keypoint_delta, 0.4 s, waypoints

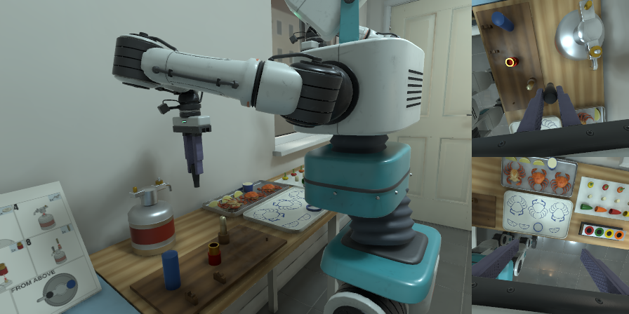R 313 -41 1110, 0 100 0, 66 0 75, 128. L -138 198 826, 0 100 0, -74 0 67, 26. Base. Camera 441, -1 20 98, 100 6 0

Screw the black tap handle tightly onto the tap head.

R500500500 L427459514511500475481500525 B500500500
